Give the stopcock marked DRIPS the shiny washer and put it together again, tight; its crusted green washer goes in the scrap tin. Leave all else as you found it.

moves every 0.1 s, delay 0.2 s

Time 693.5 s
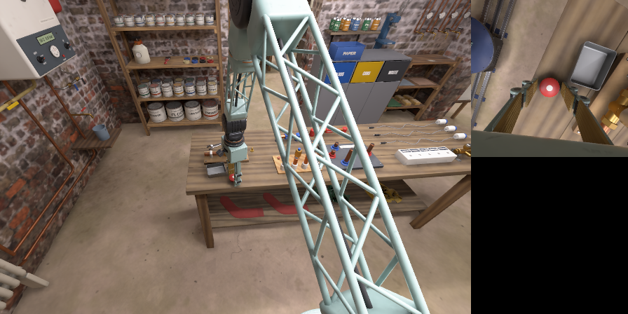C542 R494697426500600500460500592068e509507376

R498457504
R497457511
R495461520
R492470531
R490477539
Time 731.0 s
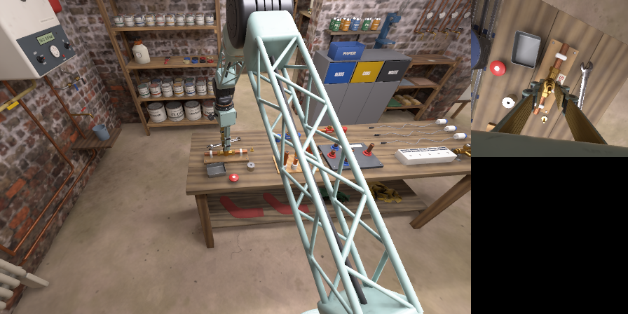C542 R483679470500600500480500598030e508518383

R500500500500540500500
R500500500500534500500
R500500500500519500500
hold
R500500500500500500500
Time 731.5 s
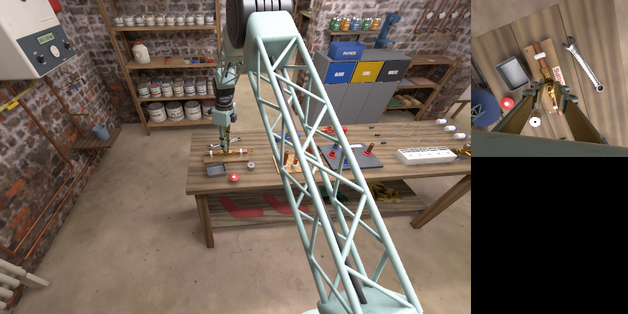C542 R483679470500600500542500591030e508518383

R500500500500500500470
hold
hold
hold
hold
hold
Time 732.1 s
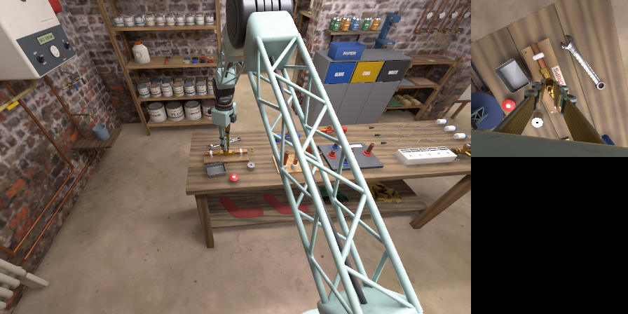C542 R483679470500600500542500591018e508518383

R500500500500495500500
R500500500500479500500
R500500500500465500500
R500499500500460500500
R500499500500460500500
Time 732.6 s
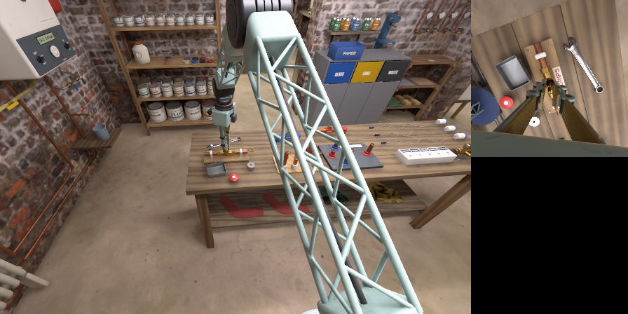C542 R483679470500600500521500598018e508518383

R500499500500460500500
R500499500500460500500
R500499500500460500500
R500499500500460500500
R500499500500460500500
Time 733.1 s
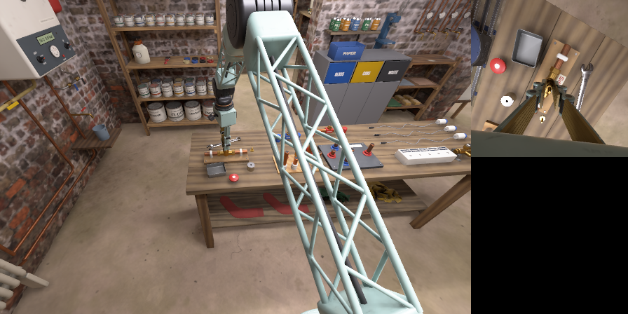C542 R483679470500600500447500585018e508518383

R500499500500460500500
R500499500500460500500
R500499500500460500500
R500499500500460500500
R500499500500460500500
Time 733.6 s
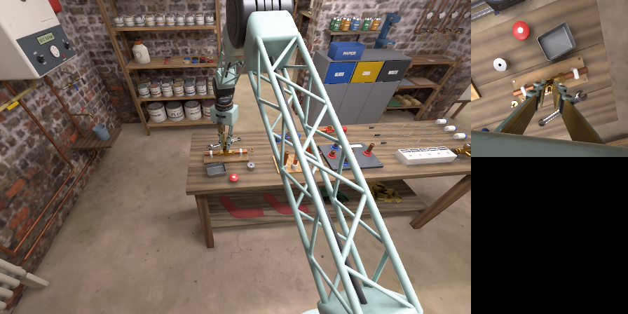C542 R483679470500600500403500523018e508518383

R500499500500460500500
R500499500500460500500
R500498500500460500500
R500498500500460500500
R500498500500460500500
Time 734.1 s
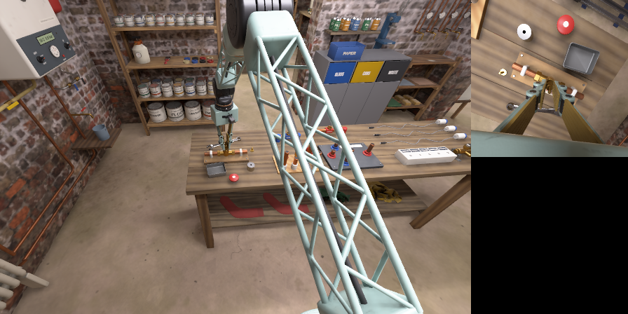C542 R483679470500600500415500447018e508518383

R500498500500460500500
R500498500500460500500
R500498500500460500500
R500498500500460500500
R500498500500461500500
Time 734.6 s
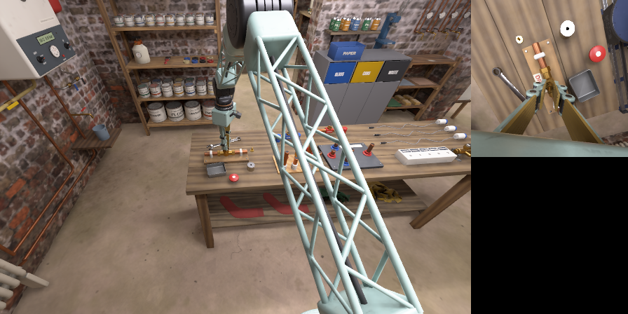C542 R483679470500600500477500403018e508518383

R500498500500460500500
R500498500500460500500
R500498500500460500500
R500498500500460500500
R500497500500460500500
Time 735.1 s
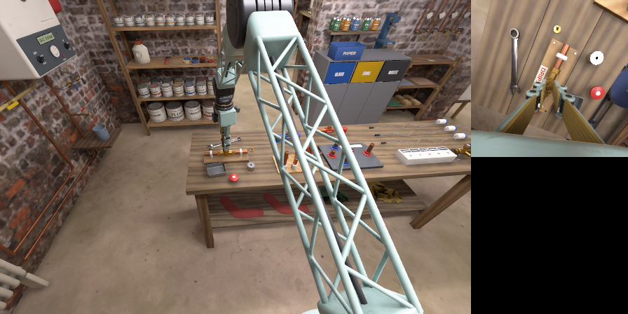C542 R483679470500600500551500414018e508518383

R500497500500460500500
R500497500500460500500
R500497500500460500500
R500497500500460500500
R500497500500471500500
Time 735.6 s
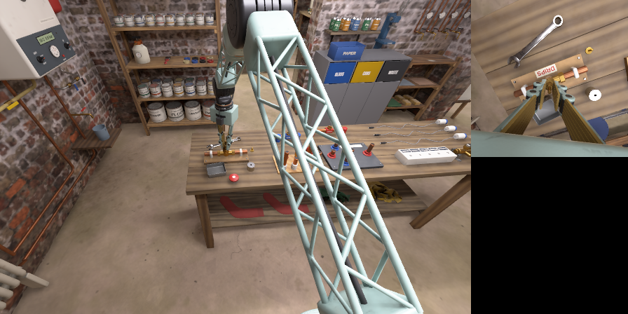C542 R483679470500600500595500467018e508518383

R500497500500488500500
R500497500500497500500
hold
R500497500500500500512
hold
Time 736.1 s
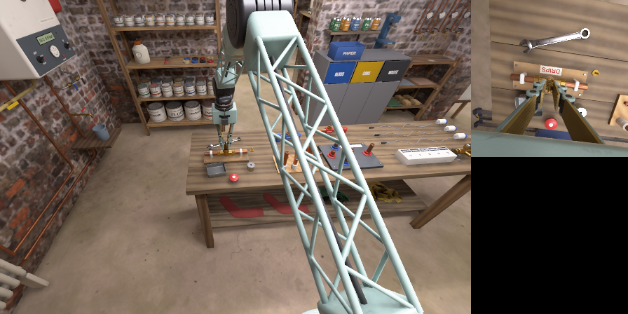C542 R483679470500600500600500509018e508518383

hold
hold
hold
R500501500500511500500
R500501500500527500500
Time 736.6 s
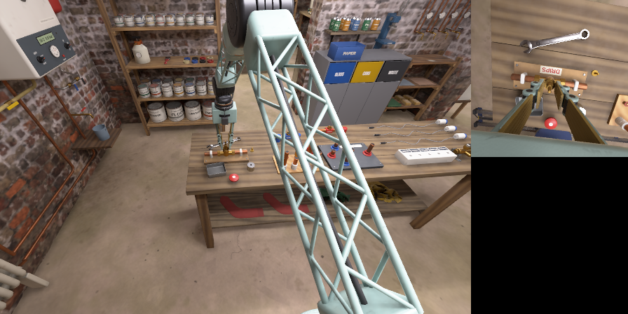C542 R483678470500600500600500509030e508518383

R500501500500536500500
R500500500500539500500
R500500500500539500500
R500500500500539500500
R500500500500539500500
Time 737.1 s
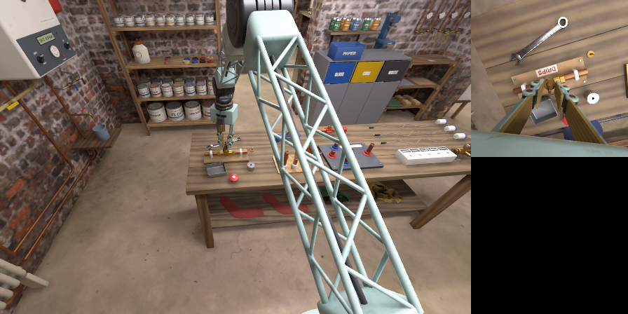C542 R483678470500600500592500460030e508518383

R500500500500538500500
R500500500500538500500
R500501500500539500500
R500501500500539500500
R500500500500539500500
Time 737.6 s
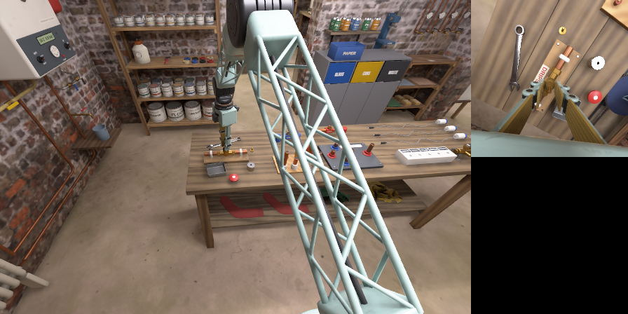C542 R483678470500600500533500406030e508518383

R500500500500539500500
R500500500500538500500
R500501500500538500500
R500500499500539500500
R500500500500539500500
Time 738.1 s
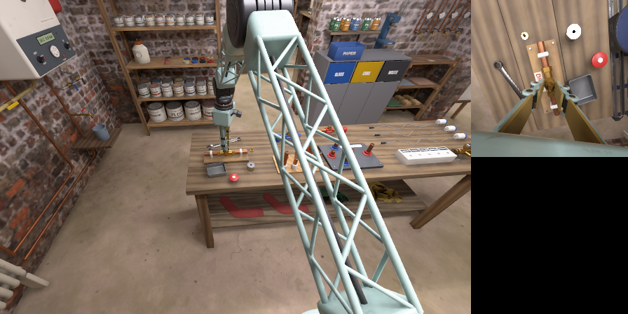C542 R483679470500600500466500406030e508518383

R500500500500539500500
R500501500500539500500
R500501500500538500500
R500500500500537500500
R500500500500525500500
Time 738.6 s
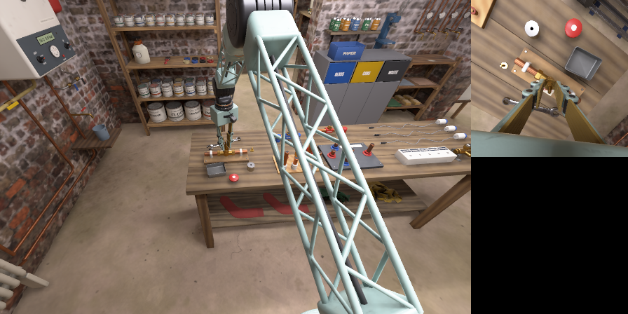C542 R483679470500600500408500462030e508518383

R500500500500510500500
hold
R500500500500499500470
hold
hold
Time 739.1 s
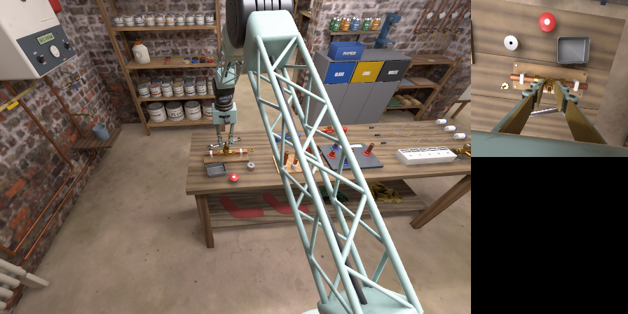C542 R483679470500600500400500492030e508518383

hold
R500500500500499500500
R500500500500486500500
R500499500500469500500
R500499500500461500500
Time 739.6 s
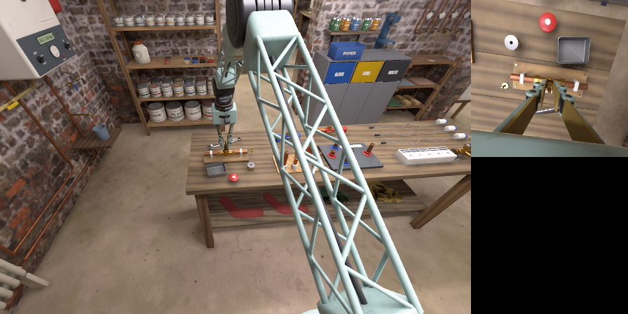C542 R483679470500600500401500487018e508518383

R500499500500460500500
R500499500500460500500
R500499500500460500500
R500499500500460500500
R500498500500460500500
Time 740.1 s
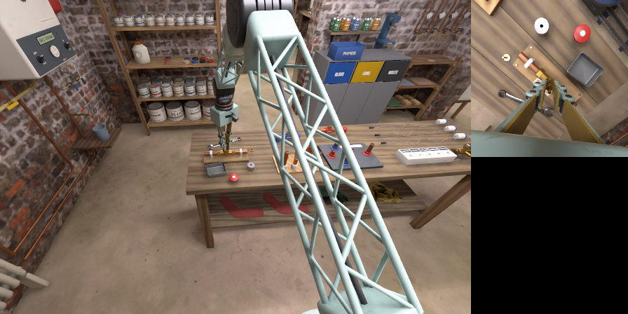C542 R483679470500600500430500429018e508518383

R500498500500460500500
R500498500500460500500
R500498500500460500500
R500498500500459500500
R500498500500460500500
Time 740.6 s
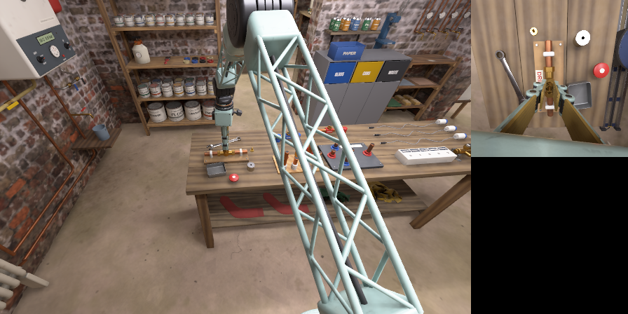C542 R483679470500600500500500400018e508518383

R500497500500460500500
R500497500500461500500
R500497500500474500500
R500500500500490500500
hold
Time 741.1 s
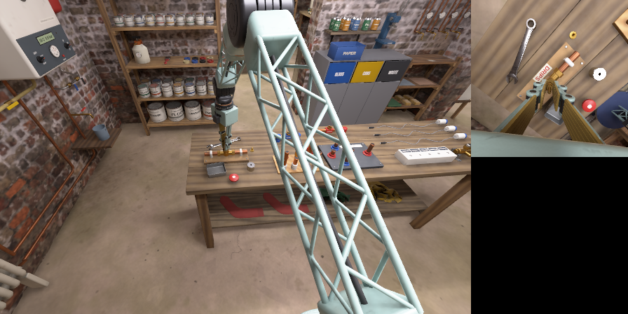C542 R483678470500600500574500432018e508518383

hold
R500490500
R501480498
R505479492
R509487486
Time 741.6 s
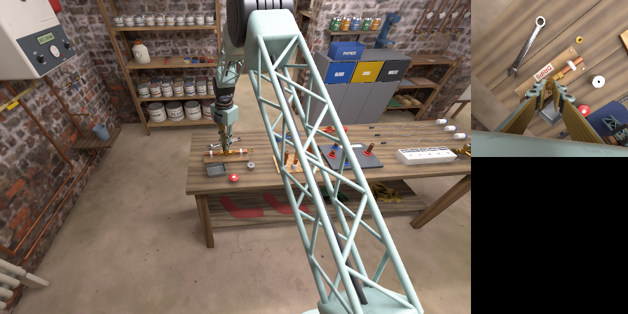C542 R483675470500600500576500435018e509515381

R517497474
R523503464
R525512461
R522520465
R517530474
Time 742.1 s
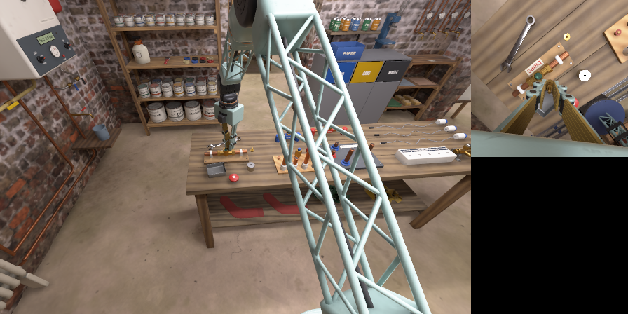C542 R490672459499600501576501435018e513505376

R512536482
R507538490
R503534496
R500524499
R499514500
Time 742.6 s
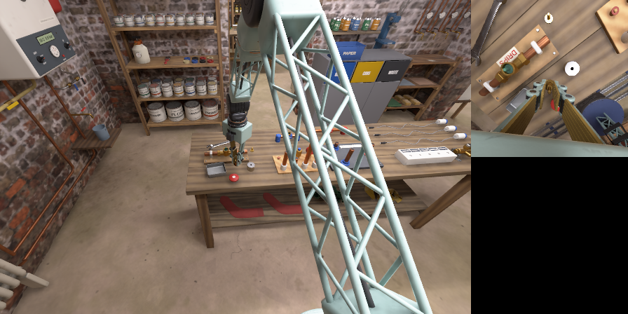C542 R498690445500600500576500435018e515511380

R500504500
hold
hold
R500501500500500500516
hold
